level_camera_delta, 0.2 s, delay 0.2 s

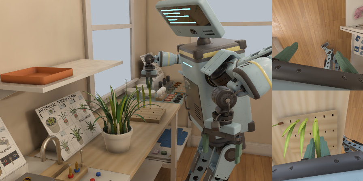R 90 470 2003, 0 100 -1, 98 0 -20, 15. L 292 459 886, 1 100 -2, -71 2 71, 110. Base. Camera 686, 0 24 97, 100 2 0

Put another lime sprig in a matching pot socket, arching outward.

R494456441500480500493 L500500500 B500500500
